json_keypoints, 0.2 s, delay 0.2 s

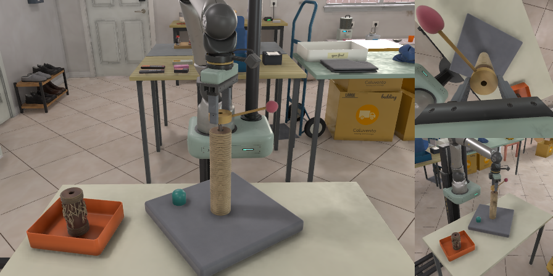R 490 0 325, 0 0 -100, 88 -48 0, 56. Base. Camera 1335 -32 641, -91 0 -41, 1 100 -2
{"arm": {"points": [490.0, 0.0, 444.6, 456.3, 18.1, 324.6, 523.2, -18.3, 324.5]}, "base": [0.0, 0.0, 0.000]}

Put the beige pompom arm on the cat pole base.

{"arm": {"points": [490.2, 0.0, 422.0, 459.3, 16.7, 302.0, 520.7, -16.8, 302.0]}}
